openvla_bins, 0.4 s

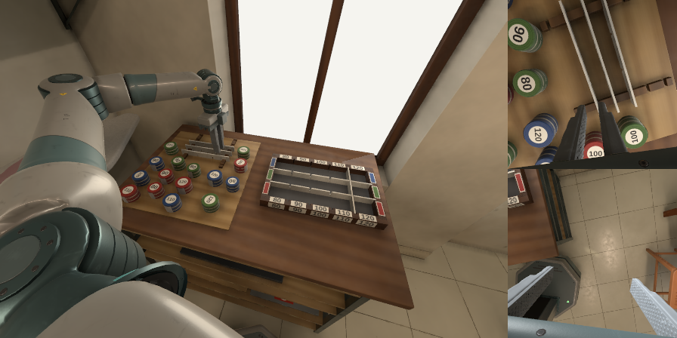R 518 166 252, 0 72 69, 82 39 -41, 128. L -143 -88 810, 1 73 69, 41 -63 66, 20. Base. Head 35 43. Camera 578, 0 -72 -69

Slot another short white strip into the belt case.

128 128 128 128 128 128 255 98 126 142 127 111 113 40 128 128 128 128 128
